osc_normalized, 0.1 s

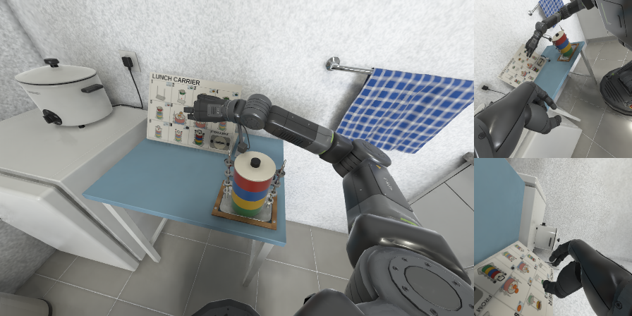R 632 -216 1018, 90 -10 -43, 19 97 17, 40, tips 13 18 124, 22 74 125, 4 74 125, -10 43 56, -22 41 51. L 394 337 1102, 0 -1 -100, -25 97 -1, 5, tips 15 -32 124, 15 -62 126, 6 -43 74, -10 -40 66, -22 -39 59. Base. Head -31 35. Camera 144 -45 1281, 61 -43 -67, -52 -85 8

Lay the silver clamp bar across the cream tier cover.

[-0.064, -0.076, -0.050, 0.104, 0.215, -0.114, 0.17, 0.000, 0.000, 0.000, 0.000, 0.000, 0.000, 0.000, 0.000, 0.000, 0.000, 0.000, 0.000, 0.000, 0.000, 0.000, -0.002, 0.000, 0.001, 0.000, 0.000, 0.000, 0.88, 0.000, 0.000, 0.000, 0.000, 0.000, 0.000, 0.000, 0.000, 0.000, 0.000, 0.000, 0.000, 0.000, 0.000, 0.000, 0.000, 0.000, 0.000, 0.000, 0.000]
